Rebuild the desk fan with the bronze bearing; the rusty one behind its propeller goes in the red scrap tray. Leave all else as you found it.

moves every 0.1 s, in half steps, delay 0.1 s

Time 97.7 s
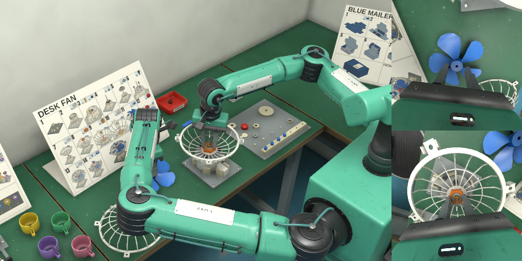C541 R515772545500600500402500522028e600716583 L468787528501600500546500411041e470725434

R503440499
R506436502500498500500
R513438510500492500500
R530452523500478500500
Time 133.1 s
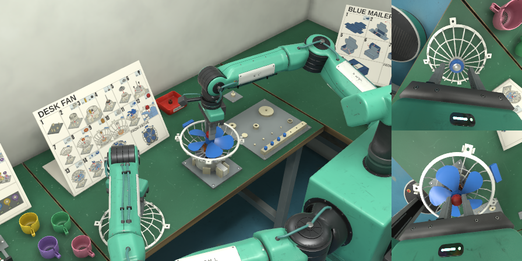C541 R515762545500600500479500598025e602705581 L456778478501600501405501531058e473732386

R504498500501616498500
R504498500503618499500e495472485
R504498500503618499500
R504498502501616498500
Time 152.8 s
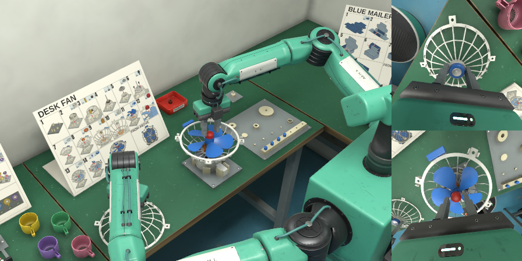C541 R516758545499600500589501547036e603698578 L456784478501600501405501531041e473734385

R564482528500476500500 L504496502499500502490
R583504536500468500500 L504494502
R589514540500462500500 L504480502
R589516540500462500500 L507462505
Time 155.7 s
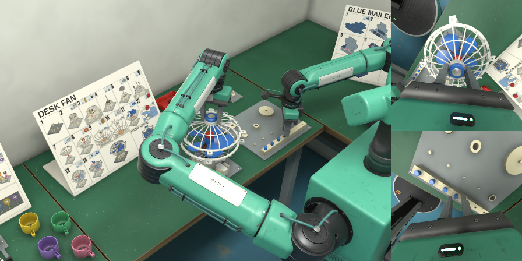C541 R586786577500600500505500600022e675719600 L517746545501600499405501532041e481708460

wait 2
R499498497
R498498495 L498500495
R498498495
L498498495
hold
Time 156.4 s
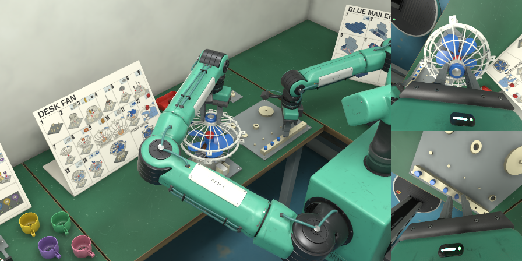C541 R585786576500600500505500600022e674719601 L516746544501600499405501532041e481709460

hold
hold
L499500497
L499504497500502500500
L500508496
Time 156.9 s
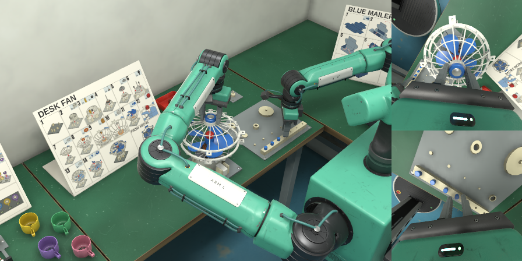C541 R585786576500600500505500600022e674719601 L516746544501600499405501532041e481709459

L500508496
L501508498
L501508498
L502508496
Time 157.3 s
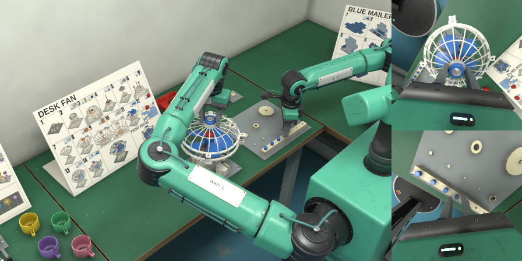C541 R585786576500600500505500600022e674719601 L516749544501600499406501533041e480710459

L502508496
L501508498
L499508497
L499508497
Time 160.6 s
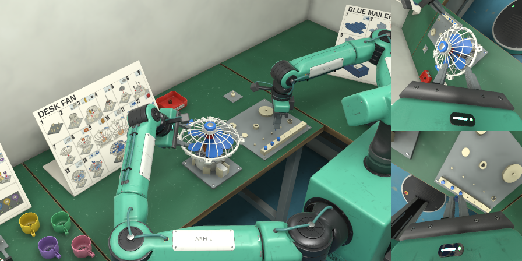C541 R572770567500600500505500600010e659709600 L497748526557567549499560420044e468731408

R428444443499500502500 L468524468471450413500
R428446443 L471538471471460417500
R428448443e413464469 L479554478474472427500e511560472
R435458448e420468468 L495562491483484452500e509568493
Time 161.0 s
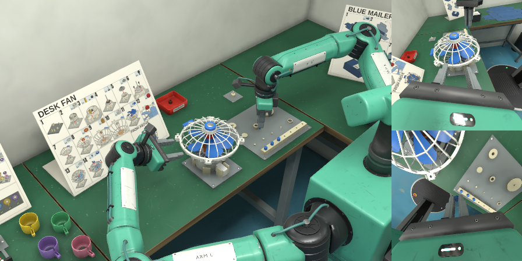C541 R556758554500600500505500600010e639702596 L489755520570537561558521421044e471741394

R443474453e432480470 L509562504492494477500e509564506
R462502467 L522544515e506552517
R479526483 L527522519
R494532493 L526510521499500502500
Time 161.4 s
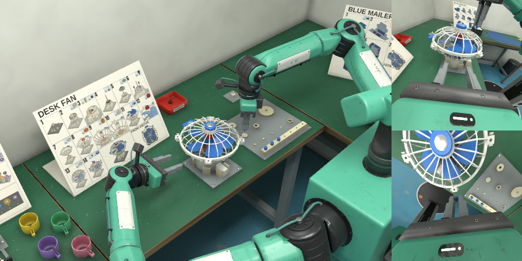C541 R543753544500600500505500600010e624696590 L489768520573525564566499425044e473754394

R501526498 L525506519
R504514500 L517502511
R504504500
R502500501
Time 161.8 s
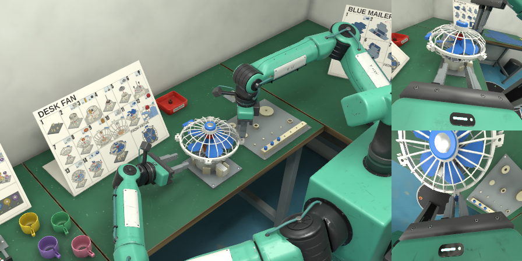C541 R542759543500600500505500600010e622699590 L493770524573526564566499425044e473756397

hold
hold
hold
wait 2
R506498500 L506498502
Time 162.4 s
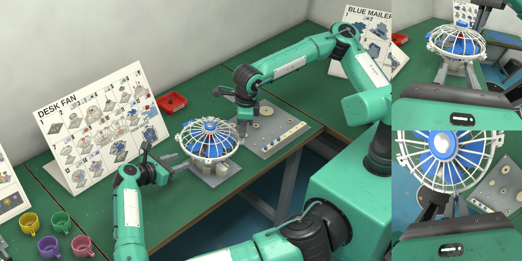C541 R542759543500600500505500600010e622699590 L493770524573526564566499425044e473755397

hold
R504498502
hold
hold
L509494510
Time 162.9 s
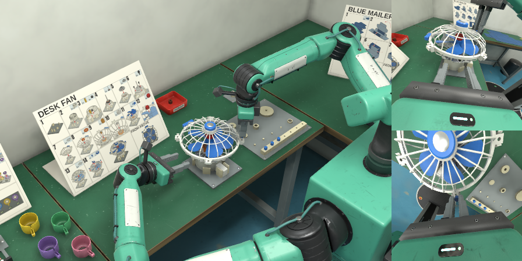C541 R542759543500600500505500600010e623699590 L494770524573526564566499425044e473756397

L517494518502500501500
L522498520
L523502518
L521504517
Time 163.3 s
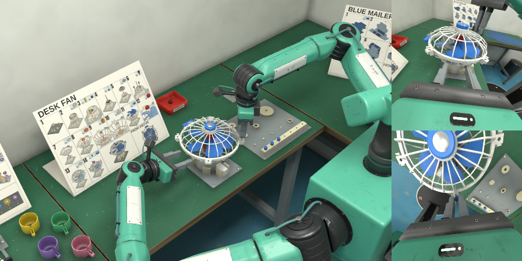C541 R542759543500600500505500600010e623699590 L496769527573525564566500425044e472756399

L518502514
L512500507
hold
hold
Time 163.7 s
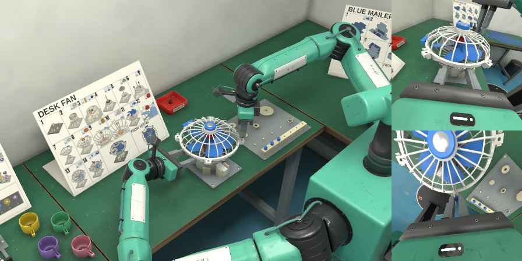C541 R542759543500600500505500600010e623699590 L500770530573525564566500425044e472757402

L502498501500500500460
L502498501500500500460
L503498499500500500460
L503498499502500501490
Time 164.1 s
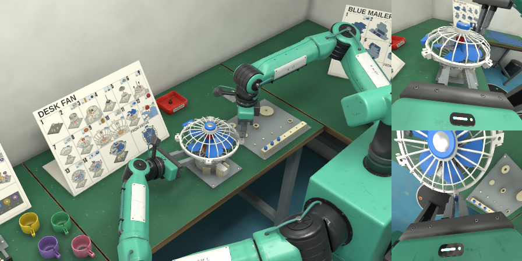C541 R542759543500600500505500600010e623699590 L500770530573525564566500425031e472757402

L504498500502500501490
L504498500500500500490
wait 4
R503500499
R503502497
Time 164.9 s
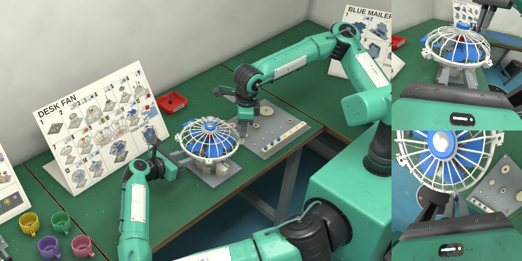C541 R542759543500600500505500600010e623699590 L500770530572525564566500425031e472758402

R503504497
R503508499
R503510499
R503510499
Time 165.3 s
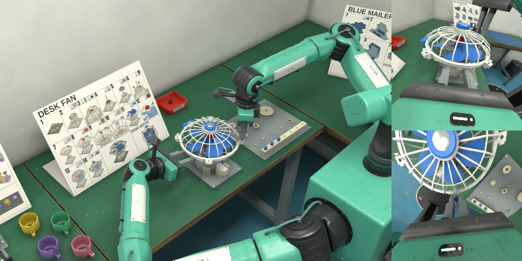C541 R542761543500600500505500600010e622700590 L500770530572525564566500425031e472758402

R503510499
R504512500500500500500
R504514500
R504516500
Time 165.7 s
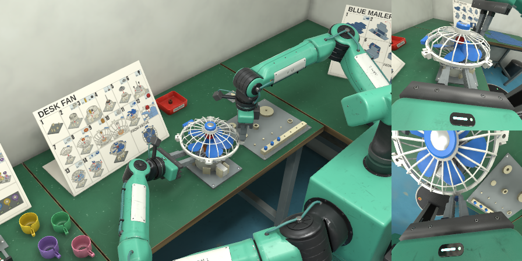C541 R542762543499600500505500600010e622701590 L500770530572525564566500425031e472757402

R504518500
R504520500
R504518500
hold
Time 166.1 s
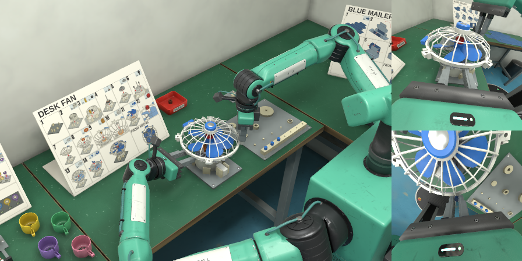C541 R542764543499600500505500600010e622701591 L500770530572525564566500425031e472757402

hold
R503508499
R503502499501500498512
hold
R505502498
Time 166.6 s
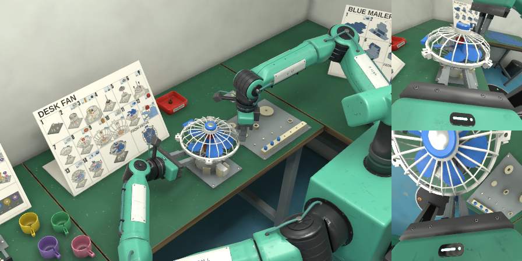C541 R542764543499600501505499600010e622701591 L500770530573524564566500425031e472758402

hold
hold
hold
R504496502
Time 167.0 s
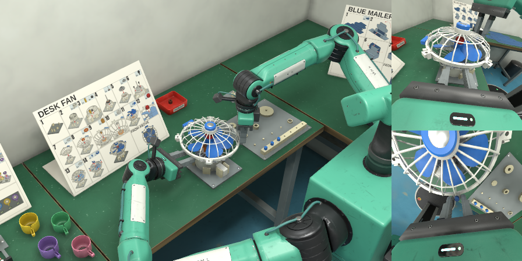C541 R542764543500600501505499600022e622701590 L500770530573524564566500425031e472758402

R504482502
R504466502500502500500
R512462507500514500500
R526470517500528500500
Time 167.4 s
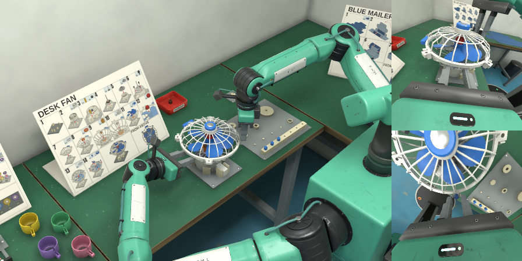C541 R542761543500600501506499600022e622700590 L500770530573524564566500425031e472758402

R544490531500548500500
R559514541500568500500
R567534549499578502500e575504522
R570546550499582502500e578508521
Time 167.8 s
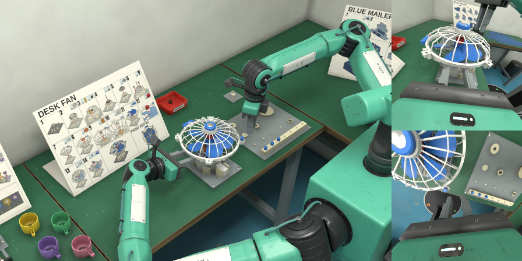C541 R551759549500600501541499591022e633698593 L500770530573524564566500425031e472758402

R572550551500584500500e576516520
R570550550500582500500e573522517
R568552549500582500500e575522513
R567552549500580500500
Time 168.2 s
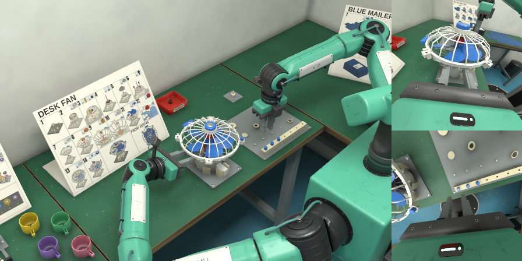C541 R566770561499600500587501550022e651701597 L500770530573525564566500425031e472758402

R559552541500568500500
R546552531500554500500
R526542517501530498500
R509530506501510498500
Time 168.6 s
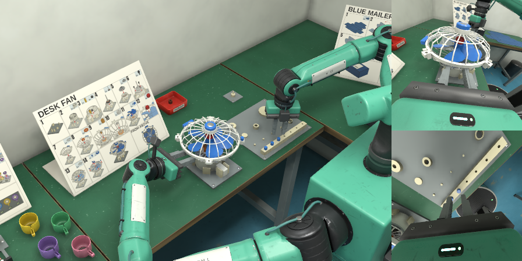C541 R578782570499600500600501499022e665707599 L500770530573525564566500425031e472758402

R501514498
R501504498
hold
hold
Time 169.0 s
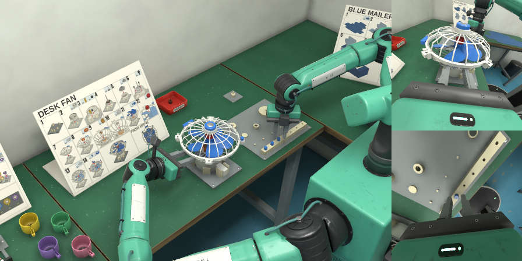C541 R579786571500600500600500495022e665709600 L500770530573525564566500425031e472758402

hold
hold
hold
R501498498
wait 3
R500504500
R502510501
R502512501
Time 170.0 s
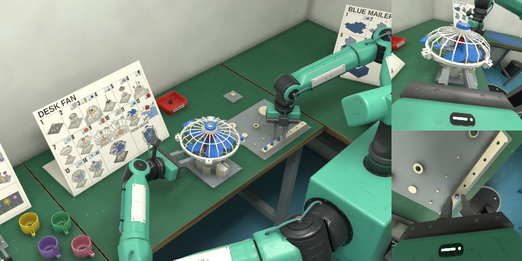C541 R579787571500600500600500495022e664709600 L500770530573525564566500425031e472758402

R503508499
R501504498
hold
hold
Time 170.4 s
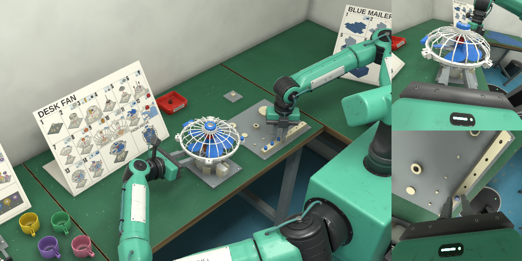C541 R579789571500600500600500495022e664710600 L500770530573525564566500425031e472758402

R503500499500500500478
hold
hold
hold
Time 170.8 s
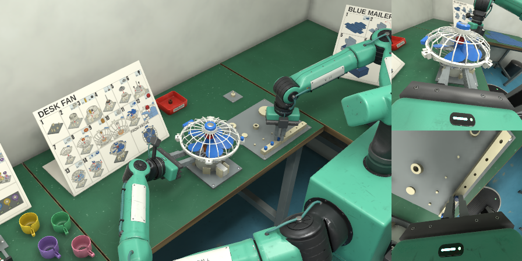C541 R579789571500600500600500495011e664710600 L500770530573525564566500425031e472758402

R503496499
R503486499
R500472500e502484496
R489456500e493476495
R474444500e483472495
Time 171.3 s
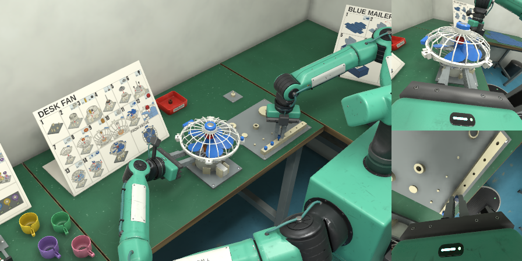C541 R579785571500600500600500495011e664708600 L500770530573525564566500425031e472758402

R449436499
R425434500
R411436501
R409440500499500502500
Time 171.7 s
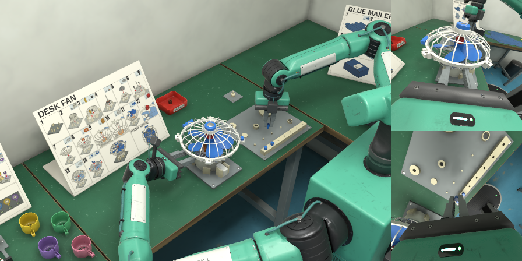C541 R565771571500600500600500495011e655701598 L500770530573525564566500425031e472758402

R409440500
R411440501
R409444500
R405450500
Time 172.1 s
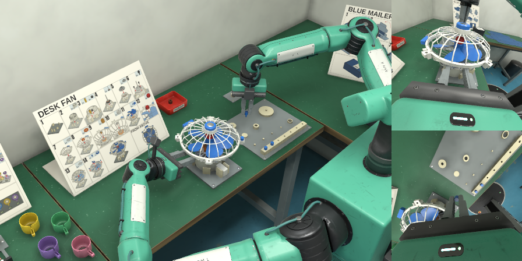C541 R545757571500600500600500495011e638696594 L500770530573525564566500425031e472758402

R403468500e407490462
R403488500
R416512500
R435528502
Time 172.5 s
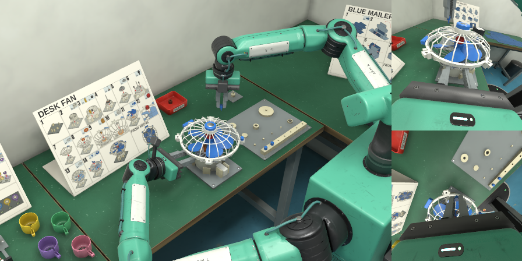C541 R523752571500600499600500495011e618694586 L500770530573525564566500425031e472758402

R467532502
R493526501
R504514502501500503500
hold
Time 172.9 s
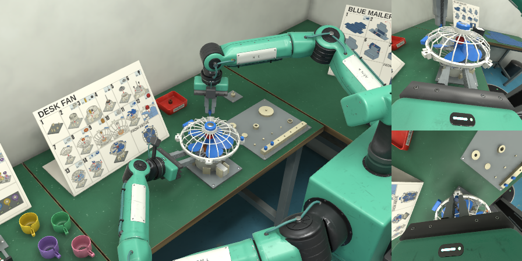C541 R516758571499600500600501495011e609698583 L500770530573525564566499425031e472758402

hold
hold
R503500499
hold
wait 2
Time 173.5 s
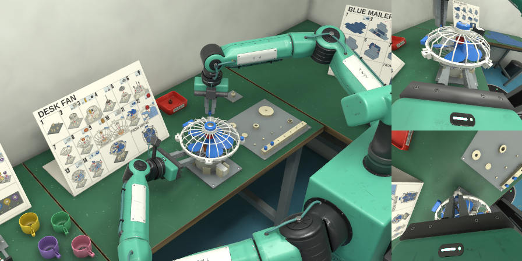C541 R516759571499600500600501495011e609698583 L500770530573525564566499425031e472758402

R504498500
R507498499
R507502499
R505506498
R504508500501500498500
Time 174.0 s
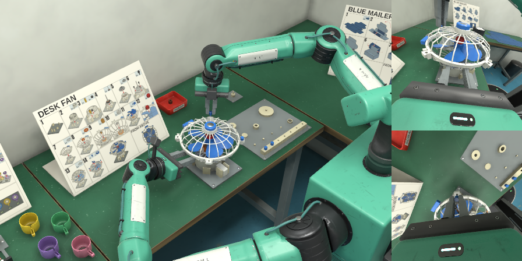C541 R516759571499600500600501495011e610698583 L500770530573525564566500425031e472758402

R504508500
R503510499
R503510499
R503510499
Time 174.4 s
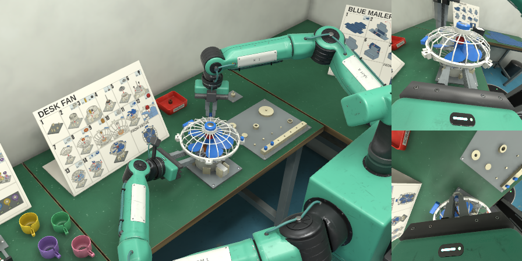C541 R517761571499600501600501495011e609699583 L500770530573525564566499425031e472758402

R503512499
R504514502 L502498501
R504516502
R504520502
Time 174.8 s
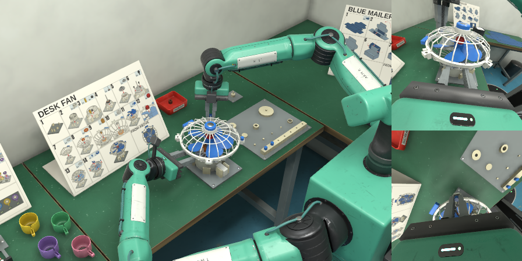C541 R517763571499600501600501495011e609700583 L500770530573525564566499425031e472757402

R502522501
R502520501
hold
hold
R504512500
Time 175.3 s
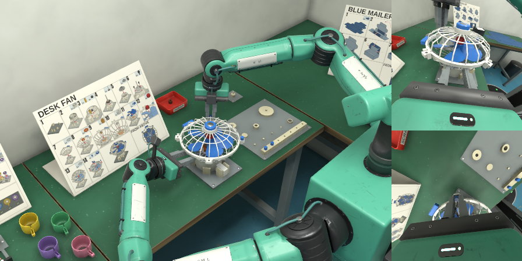C541 R516764571499600501600501495010e609701584 L500770530573525564567499425031e472757402

R504508500
R504504500
R502500501500500500512
hold
hold
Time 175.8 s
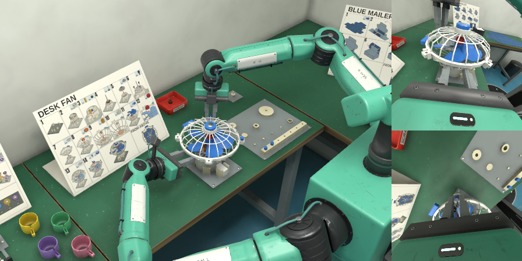C541 R516764571499600501600501495023e609701584 L500770530573524564566500425031e472758402

R504498500 L503498499
R504496500
R504482500
R510468497
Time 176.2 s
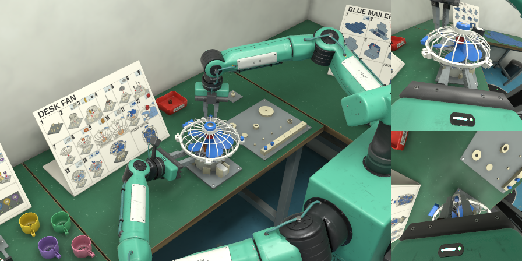C541 R517763572499600501600501495022e609701584 L500770530573525564566500425031e472758402

R536464491
R564468485
R587480481
R597494479
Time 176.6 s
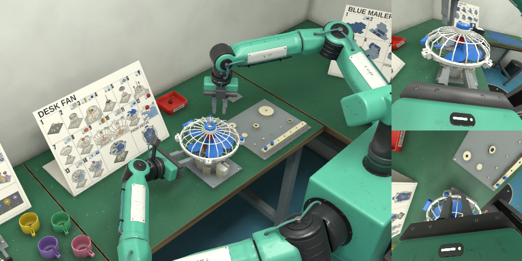C541 R526757569499600501600501495022e616696586 L500770530573525564566500425031e472758402

R596508476
R589520478e567498521
R584540480
R578558482
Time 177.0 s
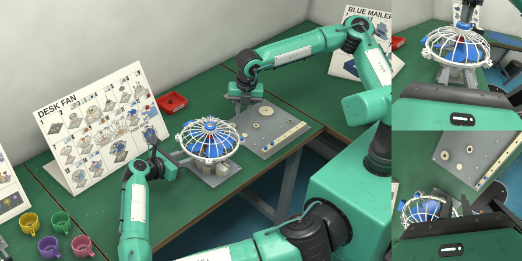C541 R546760564499600501600501495022e633694591 L500770530573525564566500425031e472758402

R572568482
R570572483498500499500
R560572485
R548568487
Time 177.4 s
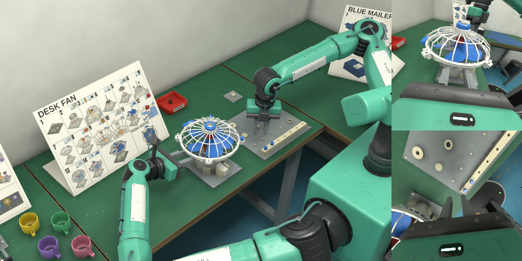C541 R561775561499600500600501495022e644699596 L500770530573525564566500425031e472758402

R530552490
R512532496e497510503
R503514499
hold
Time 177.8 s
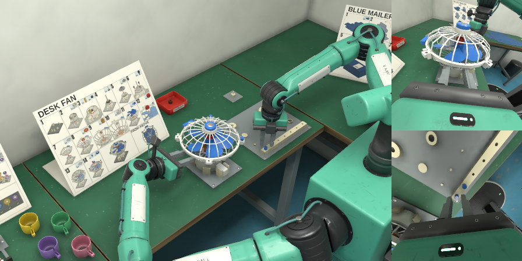C541 R566786559499600500600501495022e647704598 L500770530573525564566500425031e472758402

R502500501
hold
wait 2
R502504496
R502510496
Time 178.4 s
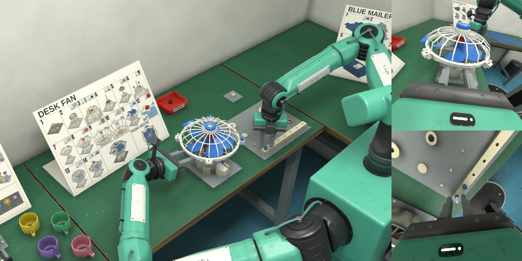C541 R566786560499600500600501495022e647704598 L500770530573525564566500425031e472758402

R502512496
R501510498
R503506499
hold
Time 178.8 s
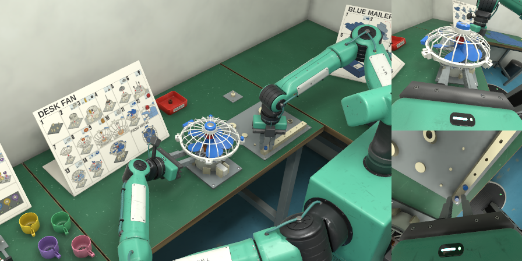C541 R566789559499600500600501495022e646706598 L500770530573525564566500425031e472758402

hold
R503498499500500500478
hold
hold
hold
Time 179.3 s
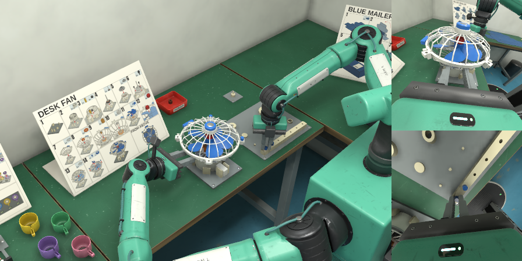C541 R566789559499600500600501495011e646706598 L500770530573525564566500425031e472758402

R502496501
R502486501
R501472498
R496454494
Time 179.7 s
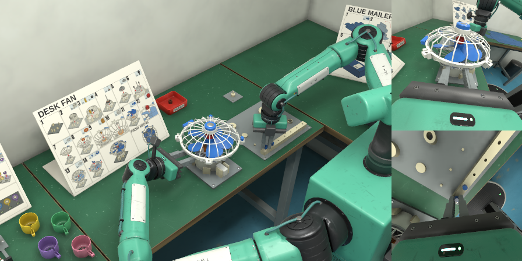C541 R566787559499600500600501495010e646705598 L500770530573525564566500425031e472758402

R487438488
R473422476
R460412466e460454477
R451410461e449452471
